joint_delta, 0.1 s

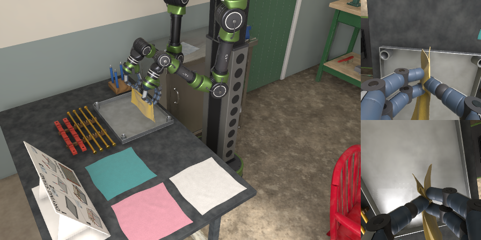R joints -23 1 129 -21 -95 -154, 455 -113 985, 0 1 -100, -98 21 0, 0, tips 0 2 142, 12 15 143, -12 12 145. L joints -24 0 130 -14 -92 -163, 449 84 988, 0 0 -100, 100 -2 0, 0, tips 0 12 142, 12 -5 143, -12 1 145. Torso joints 654. Base. Camera 1112 1299 1918, -45 -65 -61, -82 57 0

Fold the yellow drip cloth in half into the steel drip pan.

R501500500500500499500t500518489i500491497m500482493 L499500500500500501500t500483491i500509495m500517491 B500501500
